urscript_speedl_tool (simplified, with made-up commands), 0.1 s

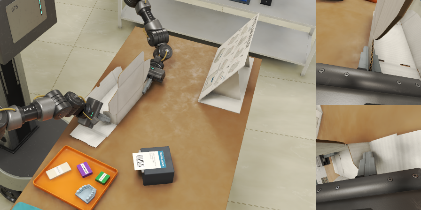R -120 1212 1088, 63 71 33, -35 63 -70, 0. L 24 1221 1280, -40 39 -83, -90 2 44, 3. Base. Camera 2067, 5 71 70, 100 -7 0

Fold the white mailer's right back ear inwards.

right: speedl(in_tool([-0.014, -0.092, 0.070, -0.74, 0.34, -0.48]), a=5)
right: rq_move(255)
left: speedl(in_tool([0.000, 0.000, 0.000, 0.00, 0.00, 0.00]), a=5)
left: rq_move(255)
set_base([0.000, 0.000, 0.00])
